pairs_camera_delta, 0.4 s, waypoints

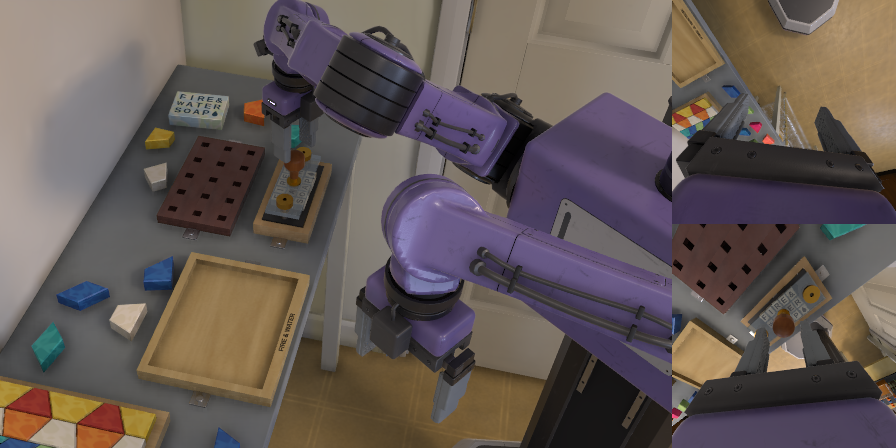R -64 -125 1307, -5 70 71, 69 -50 53, 45. L 70 148 833, -5 70 71, 68 55 -49, 94. Camera 973, 5 -70 -71

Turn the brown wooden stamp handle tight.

R: position x=+30 y=-37 z=-47 rotation rx=+1.2 ry=-19.1 rz=-19.6 | L: position x=+0 y=+0 z=+0 rotation rx=+0.0 ry=-0.1 rz=+0.0
